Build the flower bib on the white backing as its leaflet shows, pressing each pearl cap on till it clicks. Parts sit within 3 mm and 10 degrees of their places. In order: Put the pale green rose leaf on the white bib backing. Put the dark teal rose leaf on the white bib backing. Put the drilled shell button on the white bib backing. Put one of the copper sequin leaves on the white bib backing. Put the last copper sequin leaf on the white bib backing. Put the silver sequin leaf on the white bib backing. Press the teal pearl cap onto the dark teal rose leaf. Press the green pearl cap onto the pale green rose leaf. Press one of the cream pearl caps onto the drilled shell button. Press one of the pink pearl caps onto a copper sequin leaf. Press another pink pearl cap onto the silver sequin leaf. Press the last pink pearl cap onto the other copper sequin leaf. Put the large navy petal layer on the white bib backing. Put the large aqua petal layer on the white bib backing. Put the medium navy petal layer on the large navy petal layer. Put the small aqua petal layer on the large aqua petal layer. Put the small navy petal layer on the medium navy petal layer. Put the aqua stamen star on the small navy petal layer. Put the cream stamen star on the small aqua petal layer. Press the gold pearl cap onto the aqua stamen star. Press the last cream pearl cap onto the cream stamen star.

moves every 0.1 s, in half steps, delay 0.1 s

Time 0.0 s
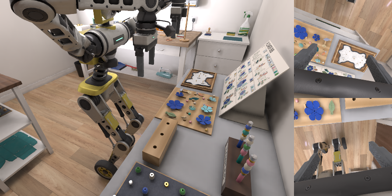C534 R498559384500600500465500406110e431502357 L537544460500600500534500594110e528506529

hold
B500500498
B500500492
B500500485
B500500477
B500500470
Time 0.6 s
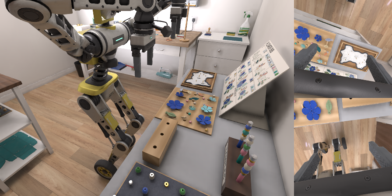C534 R495559382500600500462500407110e428502357 L536544456500600500537500593110e529506527

R498500500 B500500463
L499500498 B500500456
B500500450
B500500444
B500500438
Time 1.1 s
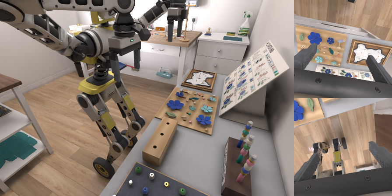C534 R479559373500600500448500415110e411502360 L532544440500600500552500585110e536506512

B500500434
R498500500 B500500430
B500500426
B500500423
B500500421
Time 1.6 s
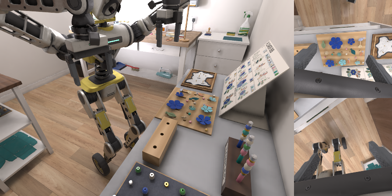C534 R451559366500600500427500432110e382502370 L520544415500600500573500569110e543506485

B500500419
B500500418
B500500418
B500500419
L500500500 B500500421
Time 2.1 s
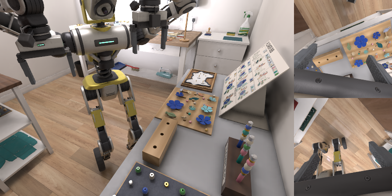C534 R417559366500600500409500458110e353502392 L498544392500600500591500542110e542506451

B500500422
B500500425
B500500428
B500500432
B500500436
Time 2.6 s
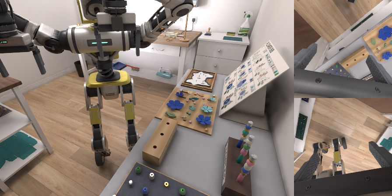C534 R388559376500600500401500486110e334502420 L473544378500600500599500515110e531506421

B500500442
B500500448
R500500498 B500500453
B500500459
B500500467
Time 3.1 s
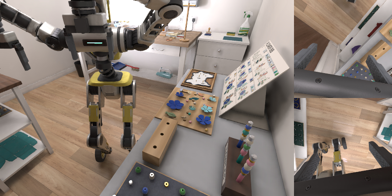C534 R369559388500600500400500507110e325502443 L452544372500600500600500494110e518506402

B500500474
R502500500 L502500500 B500500481
B500500489
R502500499 L502500499 B501500496
B509500497
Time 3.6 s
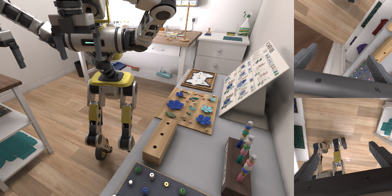C534 R363559394500600500401500514110e323502454 L445544371500600500599500486110e511506395

B522500494
B536500489
B548499485
B556499483
B558499482
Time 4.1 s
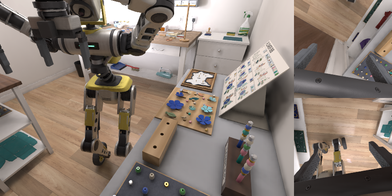C534 R357559379500600500402500518110e320502443 L439544354500600500598500482110e507506378

B556499482
B551499484
B543499487
B530500490
B516500495
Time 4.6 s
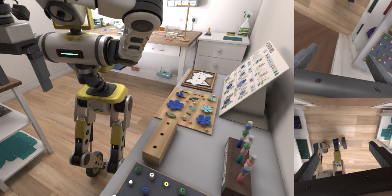C534 R347559356500600500403500524110e314502421 L426545325500600500597500477110e496506345

B504500501
B498500509
B498500518
B500500528
L502500499 B501500538
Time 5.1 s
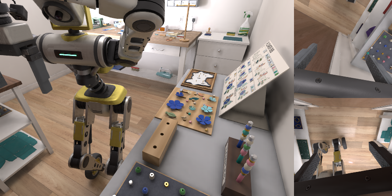C534 R349559352500600500402500521110e313502415 L429544324500600500598500480110e496506342

B501500546
B500500554
R502500499 B500500560
B500500566
B500500571
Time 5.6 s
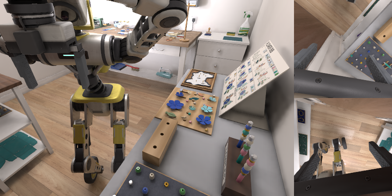C534 R366559337500600500400500501110e317502394 L450544327500600500600500500110e511506357

B500500575
B500500577
B500500578
B500500579
B500500578
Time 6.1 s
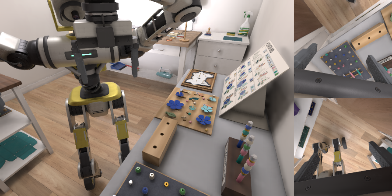C534 R394559323500600500404500472110e331502364 L478544337500600500596500529110e527506384

B500500575
B500500571
B500500567
B500500561
B500500554
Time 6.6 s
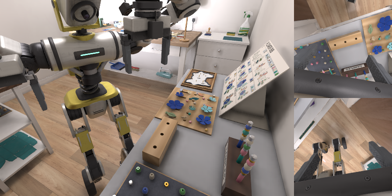C534 R423559318500600500416500446110e352502339 L500544355500600500584500554110e535506413

B500500547
R498500500 B500500539
B500500530
B500500520
R498500500 B500500510
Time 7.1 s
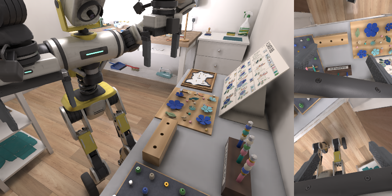C534 R440559318500600500425500434110e367502327 L510544367500600500575500566110e535506432

L499500498
hold
hold
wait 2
L500500500500498500500
L500502500500496500500
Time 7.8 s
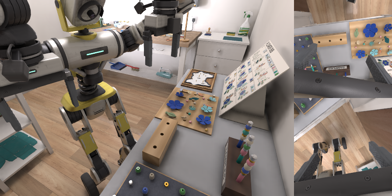C534 R441559318500600500426500433110e369502326 L510544367500600500574500567110e535506433

L502504500500490500500
L504508501500484500500e506508499
L506510501500480500500e508512500
L505512503502474500500e508512500
L505514503502468500500e510514500
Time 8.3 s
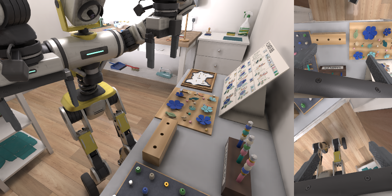C534 R441559318500600500426500433110e369502326 L511546367500600500566500575110e536507433

L508516502500464500500e512516503
L510518502500460502500e512518503
L509520504500456502500e512520503
L509524504502452500500e514522501
L511524505502448500500e514522501
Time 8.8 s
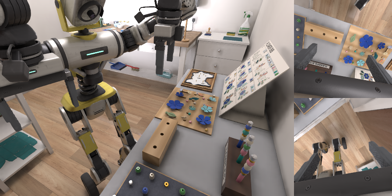C534 R441559318500600500426500433110e369502326 L513551368499600500535500594110e539512434

L511524505502444500500e514524503
L511526507500440500500e514526503
L511528507500438498500e515528506
L511528507502436500500e514528503
L513530507502432500500e513526507
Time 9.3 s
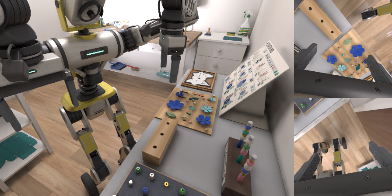C534 R441559318500600500426500433110e369502326 L516558370499600501481499598110e543519435

L513530507500432500500e513528507
L510530509500432498500e513530507
L512530509502430499500e512530509
L512528509502430500500e512530511
L510528509500430500500e512532511
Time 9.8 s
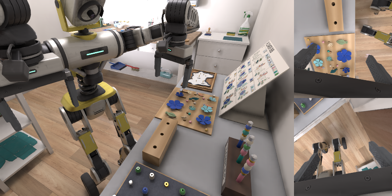C534 R441559318500600500426500433110e369502326 L519566372498600501425498566110e546527437

L510528511500430498500e510528511
L510528511500432498500e508526510
L510526511500434498500e507526512
L508524510500436500500e506524510
L508524510500438500500e506526510
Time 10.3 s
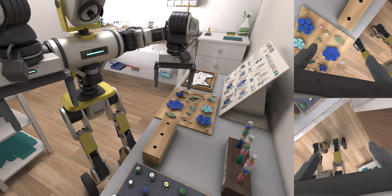C534 R441559318500600500426500433110e369502326 L522574375499600501400499506110e549535440

L508522510500442498500e505522512
L508522510500446498500e504520509
L508520510500450500500e503520507
L506518508500454500500e504518511
L504516507500458500500e502512509
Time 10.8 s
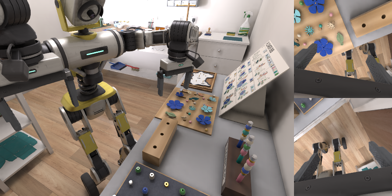C534 R441559318500600500426500433110e369502326 L524580377499600500411499454110e550541443

L504512507500462500500e502512509
L504512507500468498500e501512504
L503510505500474498500e501508504
L503508503500478500500e501508504
L501506502500484500500e500508500
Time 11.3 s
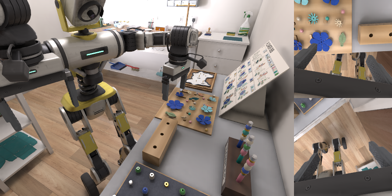C534 R441559318500600500426500433110e369502326 L526583379500600500432500427110e551544445

L501502502500492500500
L500500502500496500500
hold
hold
hold
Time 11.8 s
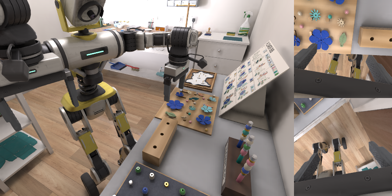C534 R441559318500600500426500433110e369502326 L526584380500600500439500421110e551545446

L500522500500500500460
L500544502500498500460
L500558502500498500460
L498562501500496500466
L498558501
